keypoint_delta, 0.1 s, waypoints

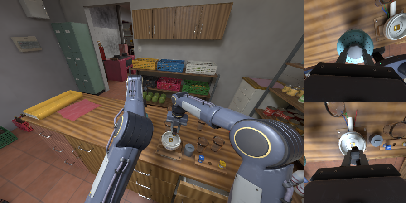R 139 484 430, 0 100 0, 95 0 -31, 25. L -88 425 508, 1 100 -1, 76 -1 -65, 46. Base. Camera 665, 0 54 84, 100 0 0

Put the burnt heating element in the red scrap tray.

R529497501524501491477500506 L502500499490500508505499496 B500500500
